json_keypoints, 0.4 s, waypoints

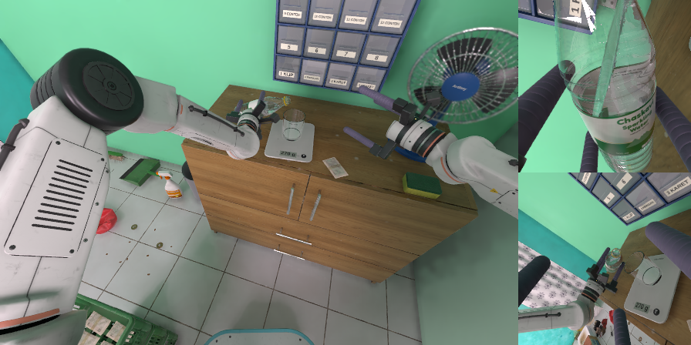R 639 -280 249, 82 57 -3, 57 -82 -6, 116. L 869 3 115, 98 -15 -8, -14 -42 -90, 88. Camera 134 -4 583, 65 -1 -76, -1 -100 0
{"right": {"points": [540.2, -348.5, 251.8, 600.4, -224.4, 252.7, 677.4, -336.2, 244.4]}, "left": {"points": [750.6, 21.1, 125.1, 861.2, -20.4, 66.9, 876.3, 25.5, 164.0]}}

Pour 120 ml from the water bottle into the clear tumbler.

{"right": {"points": [540.0, -348.3, 252.1, 600.2, -224.2, 252.9, 677.2, -336.1, 244.7]}, "left": {"points": [744.7, 18.5, 120.7, 856.8, -19.0, 62.8, 869.4, 19.6, 162.8]}}
